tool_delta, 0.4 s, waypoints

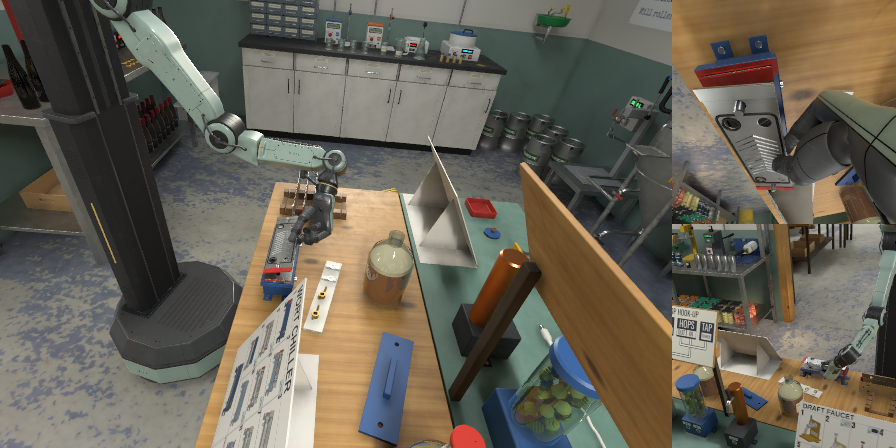R -60 654 765, -62 22 -76, 41 91 -7, 0, tips 19 48 148, 23 63 151, 8 54 76, -13 52 67. Base. Camera 757, 6 61 79, 100 -9 0

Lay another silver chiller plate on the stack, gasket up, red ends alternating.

R502504502493501507501t500497500i499501499m500500500r500500500 B500500500
